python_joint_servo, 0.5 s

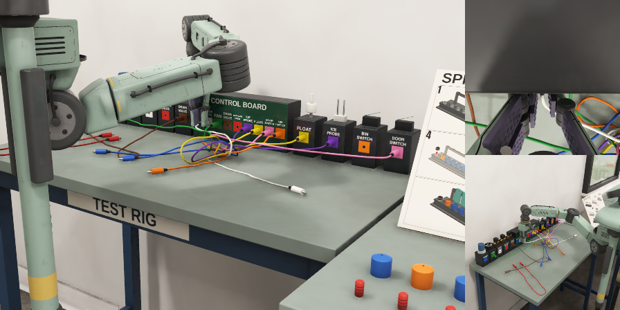R joints 26 101 -83 86 98 -96 53, 775 170 62, 6 1 -100, 13 -99 0, 11. Torso joints 619. Base. Camera -339 -953 394, 72 65 -26, 67 -74 1
arm.servo_j([0.459, 1.766, -1.446, 1.494, 1.710, -1.674, 0.920])
arm.gripper.move(0.011)
torso.move(0.619)
base.move(0.000, 0.000, 0.000)

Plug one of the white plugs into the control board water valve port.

arm.servo_j([0.444, 1.761, -1.450, 1.458, 1.693, -1.667, 0.900])
arm.gripper.move(0.000)
